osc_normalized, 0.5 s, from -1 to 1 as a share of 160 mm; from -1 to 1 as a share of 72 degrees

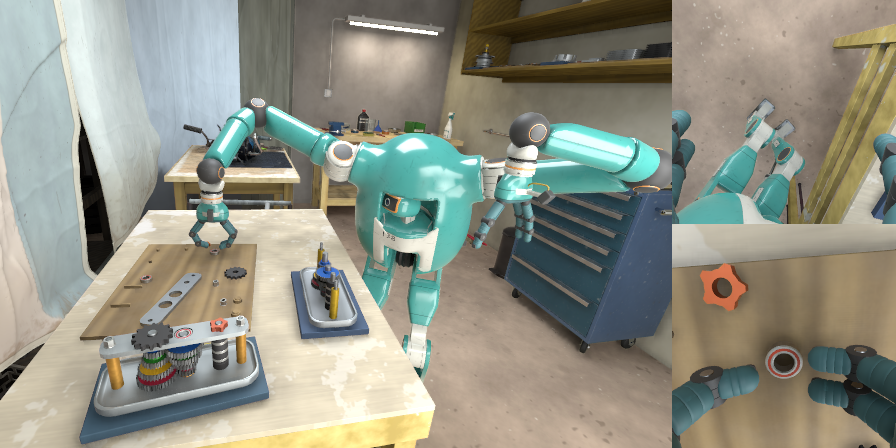R 350 -538 29, 1 0 -100, -44 90 0, 31, tips 0 -25 130, 12 23 131, -12 23 130. L 358 231 217, 0 0 -100, 69 -73 0, 126, tips 0 75 145, 12 -74 147, -12 -74 147. Base. Camera 1170 75 503, -90 -26 -36, -30 95 7

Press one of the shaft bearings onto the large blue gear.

[0.007, 0.005, -0.088, 0.000, 0.000, 0.000, 0.51, 0.000, 0.000, 0.000, 0.000, 0.000, 0.000, 0.000, 0.000, 0.000, 0.000, 0.000, 0.000, 0.000, 0.000, 0.000, -1.00, 0.000, 0.000, 0.000, 0.000, 0.000, 0.000, 0.000, 0.000, 0.000, 0.000, 0.000, 0.000]
